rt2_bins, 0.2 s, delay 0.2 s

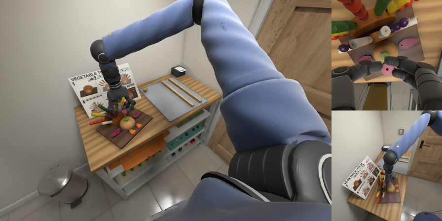R 727 -102 138, 0 -1 -100, -1 -100 1, 11, tips 0 -20 159, 15 4 159, -15 23 161. Base. Camera 128 -46 666, 62 -37 -69, -51 -86 0

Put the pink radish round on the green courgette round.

0 128 128 126 128 128 128 255 128 128 128 128 128 128 128 128 128 128 128 128
